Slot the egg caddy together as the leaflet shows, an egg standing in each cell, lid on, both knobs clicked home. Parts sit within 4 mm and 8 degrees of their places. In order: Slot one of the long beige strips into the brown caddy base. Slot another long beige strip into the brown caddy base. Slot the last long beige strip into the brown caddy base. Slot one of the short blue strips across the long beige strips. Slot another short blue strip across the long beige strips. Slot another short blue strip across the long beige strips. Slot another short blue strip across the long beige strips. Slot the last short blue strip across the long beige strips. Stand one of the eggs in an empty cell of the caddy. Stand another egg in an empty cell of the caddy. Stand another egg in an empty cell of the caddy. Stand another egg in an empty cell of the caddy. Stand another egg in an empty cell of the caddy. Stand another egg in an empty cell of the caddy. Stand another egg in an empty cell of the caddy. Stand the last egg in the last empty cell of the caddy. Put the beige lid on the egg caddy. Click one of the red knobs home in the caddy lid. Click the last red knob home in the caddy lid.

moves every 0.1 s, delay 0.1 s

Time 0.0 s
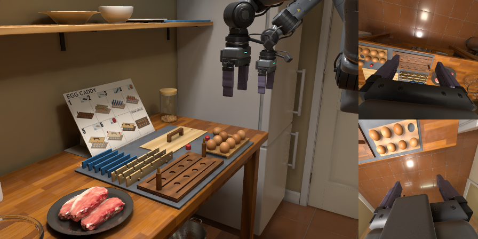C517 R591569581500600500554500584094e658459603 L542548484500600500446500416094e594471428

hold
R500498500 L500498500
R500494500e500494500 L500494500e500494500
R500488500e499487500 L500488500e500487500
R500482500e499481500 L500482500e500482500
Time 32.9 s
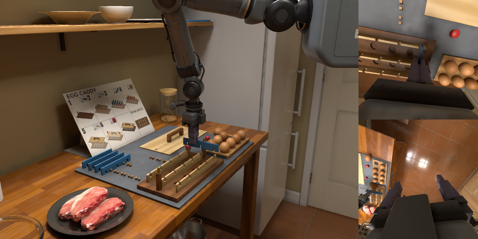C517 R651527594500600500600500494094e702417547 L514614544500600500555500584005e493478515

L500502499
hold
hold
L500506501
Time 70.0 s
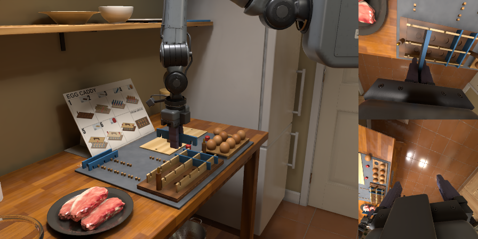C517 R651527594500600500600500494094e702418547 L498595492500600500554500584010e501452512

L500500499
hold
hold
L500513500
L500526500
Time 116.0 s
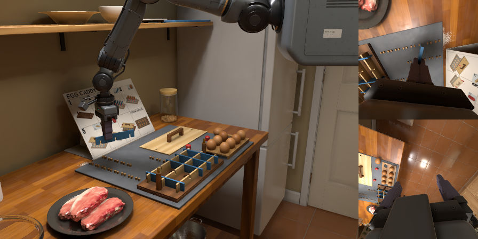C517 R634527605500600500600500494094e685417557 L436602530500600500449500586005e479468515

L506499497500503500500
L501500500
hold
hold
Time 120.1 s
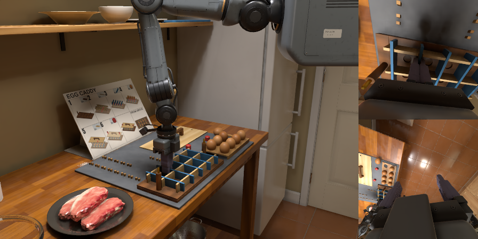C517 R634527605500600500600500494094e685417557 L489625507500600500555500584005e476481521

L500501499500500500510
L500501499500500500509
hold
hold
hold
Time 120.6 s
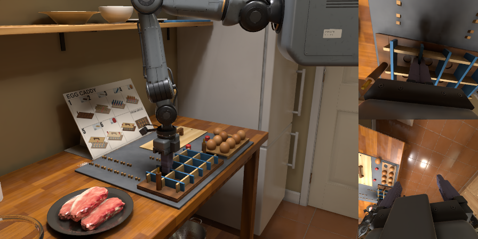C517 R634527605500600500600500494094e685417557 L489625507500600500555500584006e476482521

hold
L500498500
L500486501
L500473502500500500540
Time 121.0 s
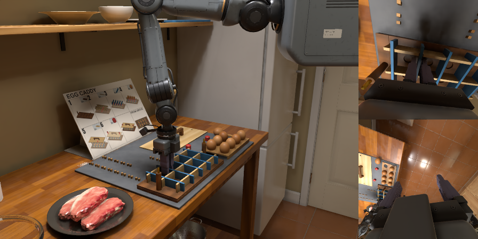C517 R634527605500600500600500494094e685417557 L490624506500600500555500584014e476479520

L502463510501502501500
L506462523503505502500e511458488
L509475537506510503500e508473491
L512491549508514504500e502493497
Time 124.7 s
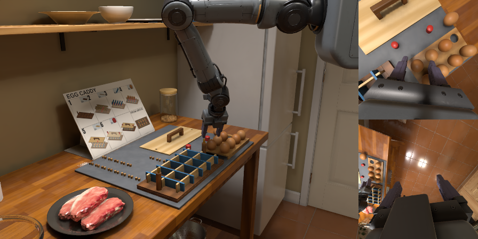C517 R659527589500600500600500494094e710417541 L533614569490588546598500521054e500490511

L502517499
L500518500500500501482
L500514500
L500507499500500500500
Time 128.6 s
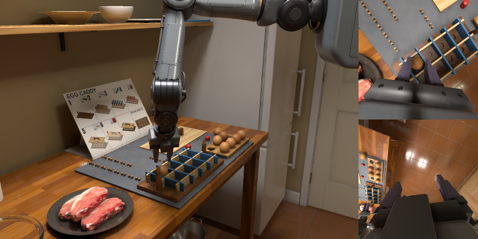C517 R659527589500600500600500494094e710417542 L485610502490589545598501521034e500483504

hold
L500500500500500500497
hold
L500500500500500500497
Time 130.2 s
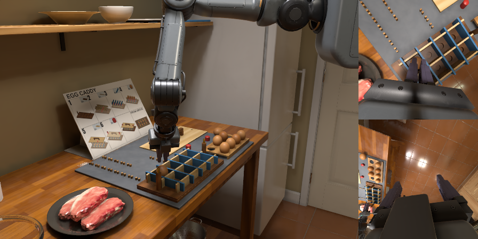C517 R659527589500600500600500494094e710417542 L485610502490589545598501521010e500483504

hold
L500500500500500500497
L499502501497500499539
L499505502491499498500
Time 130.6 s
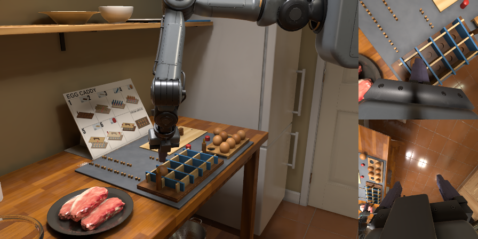C517 R659527589500600500600500494094e710417542 L485611502491589544598500521000e501482504

L498507503487498497500
L498507503486497497500
L499505502489498497500
hold
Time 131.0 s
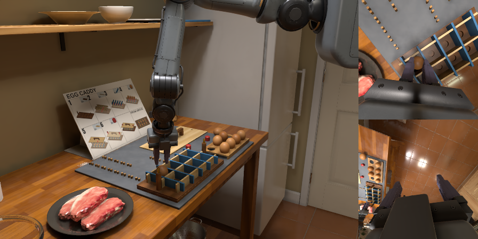C517 R659527589500600500600500494094e710417542 L485613504493596527597500524038e502475504

L500500500498500500500
hold
hold
hold
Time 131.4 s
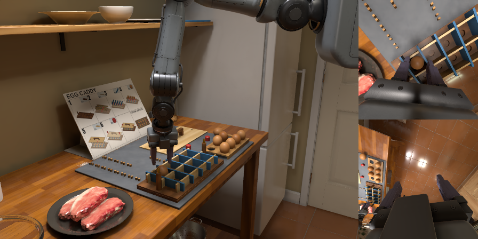C517 R659527589500600500600500494094e710417542 L485613503493597525597500524044e502474504

L500508500503500500500
L500516500505500501500
L501516500
L499510500
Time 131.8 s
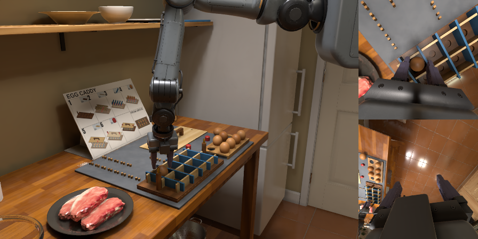C517 R659527589500600500600500494094e710417542 L485618503493595529597500524044e501479505

L499506500
L500504500
L500502500
hold
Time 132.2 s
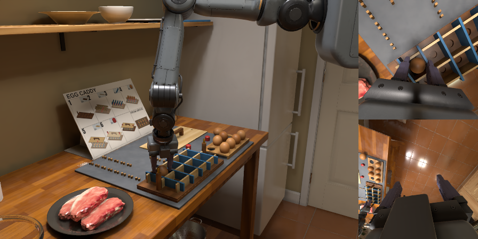C517 R659527589500600500600500494094e710417542 L485620503493595529597500524044e500483505

L500501500500500500492
hold
hold
hold
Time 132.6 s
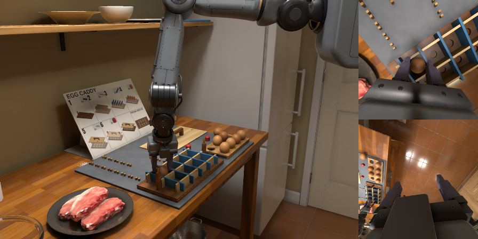C517 R659527589500600500600500494094e710417542 L485620503493595529597500524040e500483505

hold
hold
L500501500500500501495
hold
hold
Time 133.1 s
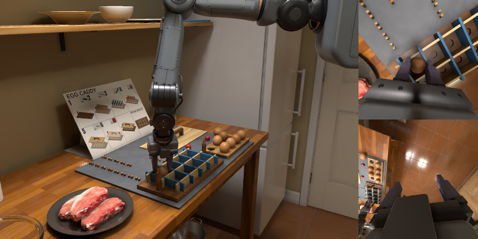C517 R659527589500600500600500494094e710417542 L485620503492595529597500524039e500483505

L499499500500500500508
L499497500501500500500
L500497499506500501500
L501498498512500503500
L501498497515500504500
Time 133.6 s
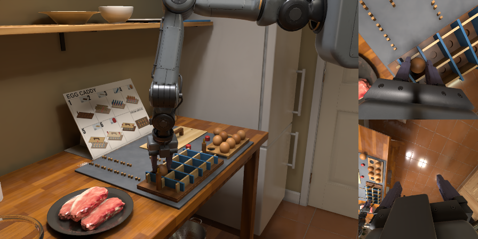C517 R659527589500600500600500494094e710417542 L484619503491593535597500524040e500487506

L501498497516500504500
L501498497516500504500
L502498497514500503500e505542494
L501499498509500502500
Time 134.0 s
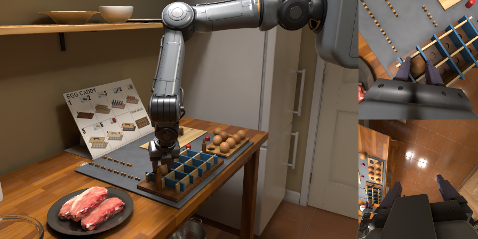C517 R659527589500600500600500494094e710417542 L485619502487584553597500524040e501501506

hold
hold
hold
L500501500501500500500
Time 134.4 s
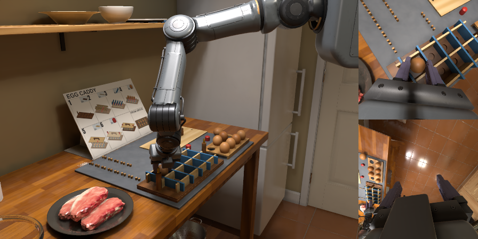C517 R659527589500600500600500494094e710417542 L485618502485579560597500524040e502507505

L500503499502500499500e501506493
L501504499502500499500
L500503499501500500510
L500502501500500500504
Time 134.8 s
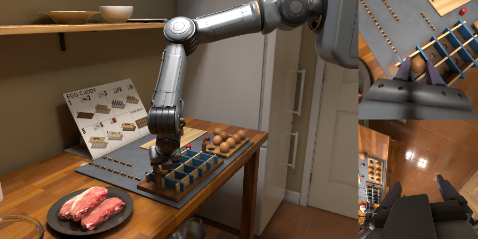C517 R659527589500600500600500494094e710417542 L485619501486578561597499524040e502509503

hold
hold
hold
hold
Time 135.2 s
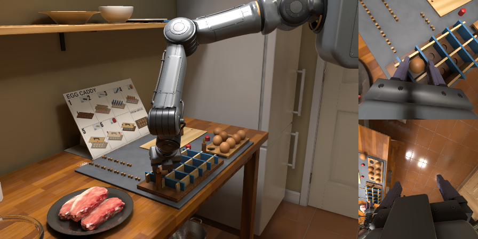C517 R659527589500600500600500494094e710417542 L485619502486577562597499524046e502509503

hold
hold
L500488499
L502474500500500500511
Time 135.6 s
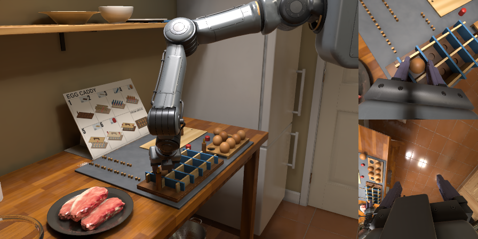C517 R659527589500600500600500494094e710417542 L485619502486577562597499524043e502509503

L505462506500500500500
L513460513499500499500
L523470523498500499500
L533485532498501499500
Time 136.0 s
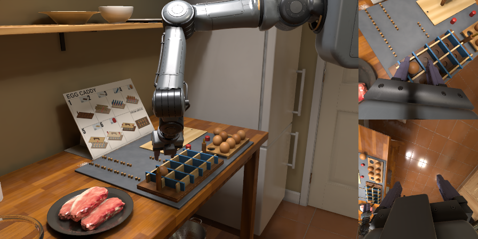C517 R659527589500600500600500494094e710417542 L489603505486578560597499524044e500489507

L539495537497501499500e502470511
L539500537497501499500e502477509
L539502536497501499500e502482505
L539502537497501499500e503487503
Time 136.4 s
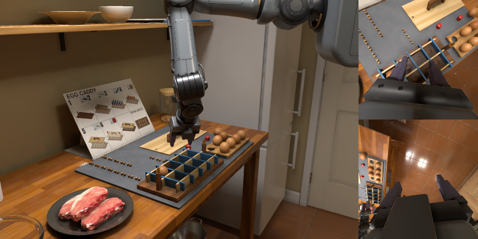C517 R659527589500600500600500494094e710417542 L503601519487581558597500523054e501480510

L538501537497501499500
L539501536497501499500
L539501536496501499500
L538502536496501499500
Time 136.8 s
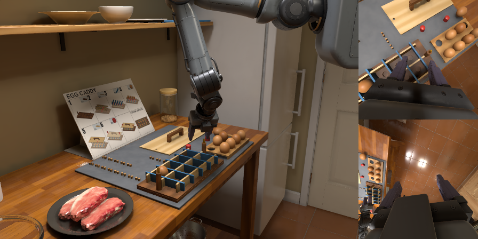C517 R659527589500600500600500494094e710417541 L520602535488583554597500522054e502476511

L537502536497501499500
L536502534497500499500
L532505530497500499500
L527510526
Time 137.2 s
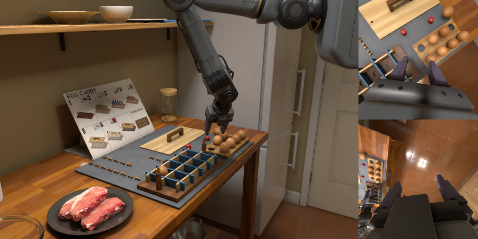C517 R659527589500600500600500494094e710417542 L539603553489586549598500521054e501481512

L520516519
L513519512499500500500
L507518506
L503514502
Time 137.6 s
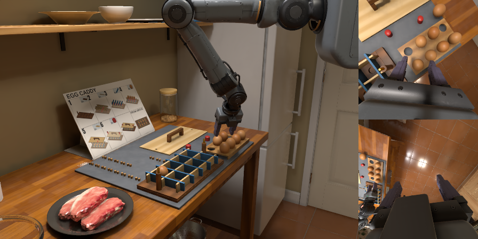C517 R659527589500600500600500494094e710417542 L546609560490587548598500521054e500490512

L500508500
hold
L500500500
hold
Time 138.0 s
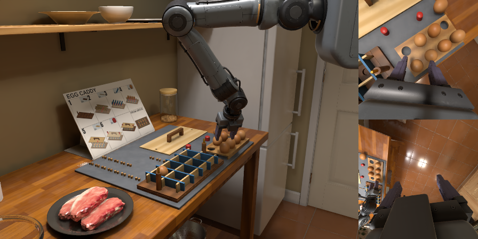C517 R659527589500600500600500494094e710417542 L547613560490587548598500521054e500495513

L500501500
L500506500499500500500
L501512499498500500500
L501517500
L500518500500500500482
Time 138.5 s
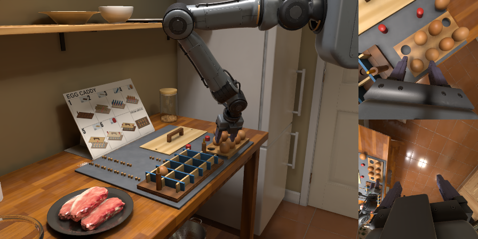C517 R659527589500600500600500494094e710417542 L547617560490588546598500521054e501497513

L500514500
L500507500
hold
hold
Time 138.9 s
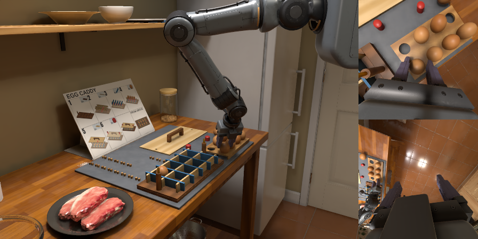C517 R659527589500600500600500494094e710417542 L547621560490588547598500521040e501503513

hold
hold
L500500499500500500495
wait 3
L500488499499500500508
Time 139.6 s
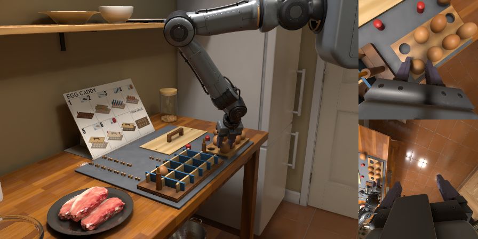C517 R659527589500600500600500494094e710417542 L547621560490588547598500521039e501503513

L499475498
L494464495
L490462487
L481472475
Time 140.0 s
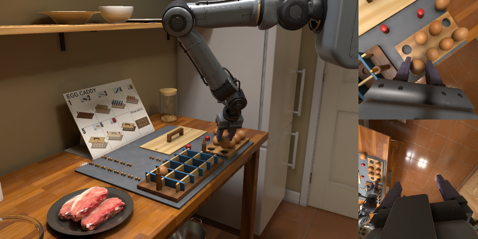C517 R659527589500600500600500494094e710417542 L545610558490588546598500521040e500487512

L474485466
L470494461
L469499460
L469501460
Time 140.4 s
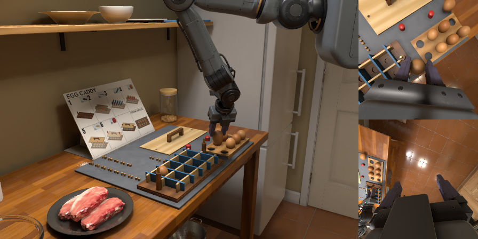C517 R659527589500600500600500494094e710417542 L534604543490588546598500521040e502476512

L470501460
L470500460
L469500459
L469501460
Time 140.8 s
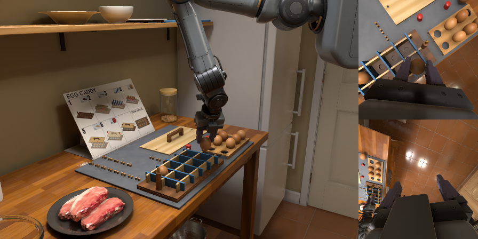C517 R659527589500600500600500494094e710417542 L522604527490588546598500521040e502475512

L470501460
L471501461
L472501463
L475502467
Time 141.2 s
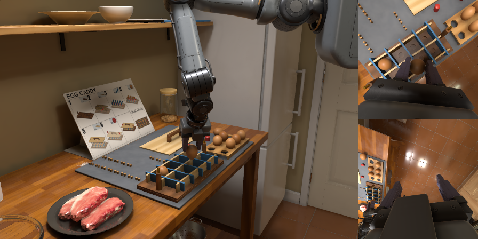C517 R659527589500600500600500494094e710417542 L509604510490588546598500521040e501479511

L478503471501500500500
L483506477
L487510483
L493512491
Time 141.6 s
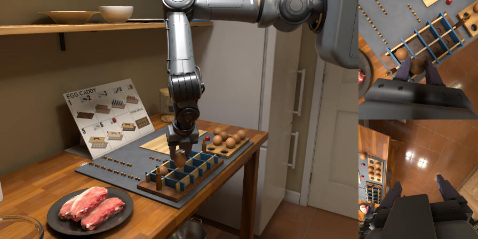C517 R659527589500600500600500494094e710417542 L499606497490588547598499521040e500487509

L497512496
L499507500
hold
L500500500
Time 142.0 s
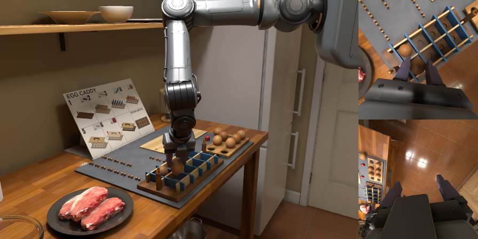C517 R659527589500600500600500494094e710417542 L498610494490588547598500521040e500492507

hold
L500501500
L500509500
L500517500499500499500
